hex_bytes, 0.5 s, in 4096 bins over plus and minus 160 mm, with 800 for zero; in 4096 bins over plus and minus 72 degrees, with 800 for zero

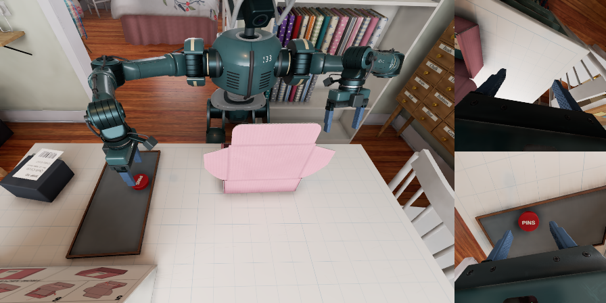R -260 500 376, -1 100 1, 6 1 -100, 76. L 394 442 528, 7 94 -34, 98 0 20, 95. Base. Camera 584, 2 74 68, 100 -3 0

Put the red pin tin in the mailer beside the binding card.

7E37C0A768008008004F5800800800800800800230800800800
